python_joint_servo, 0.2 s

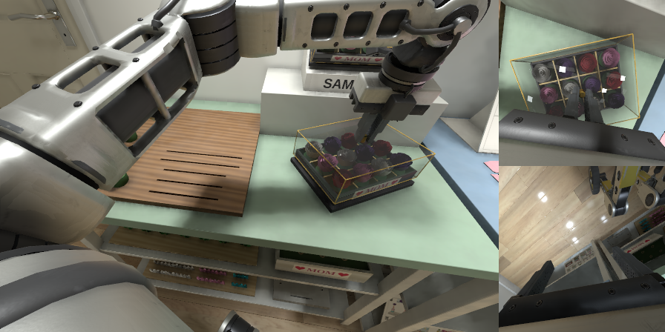R joints 135 105 -106 141 -74 115 -139, 221 -360 93, 0 0 -100, 0 100 0, 110. L joints 106 9 -96 71 -86 92 87, 530 29 111, 18 9 -98, 45 -89 0, 11. Torso joints 224. Base. Head 32 42. Camera 111 44 343, 62 39 -68, 53 -85 0
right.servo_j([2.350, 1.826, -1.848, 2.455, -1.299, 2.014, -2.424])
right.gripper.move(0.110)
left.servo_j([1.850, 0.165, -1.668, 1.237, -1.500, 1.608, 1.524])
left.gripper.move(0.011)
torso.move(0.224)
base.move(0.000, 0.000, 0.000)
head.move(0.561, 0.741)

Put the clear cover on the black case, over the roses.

left.servo_j([1.843, 0.166, -1.672, 1.242, -1.505, 1.601, 1.528])
left.gripper.move(0.000)
